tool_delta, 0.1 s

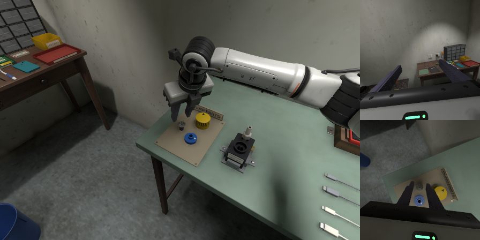R 3 415 440, -14 95 29, 90 0 44, 41. L -660 20 -70, -79 7 61, 61 0 79, 128. Base. Head -12 45. Camera 488, 0 71 71, 100 0 0

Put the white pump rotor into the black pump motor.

R495500514500500500500 B500500500
